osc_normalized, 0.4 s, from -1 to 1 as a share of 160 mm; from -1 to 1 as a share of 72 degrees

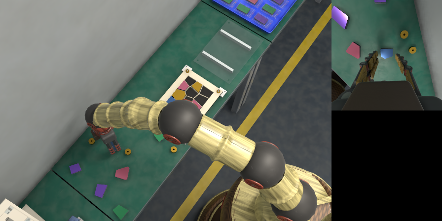R 690 -31 51, -1 0 -100, 80 -60 -1, 58. Base. Camera 261 308 1520, 18 -34 -92, -92 -40 -3

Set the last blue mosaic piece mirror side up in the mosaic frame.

[0.003, -0.001, -0.145, 0.000, 0.000, 0.000, 0.13, 0.000, 0.000, 0.000]
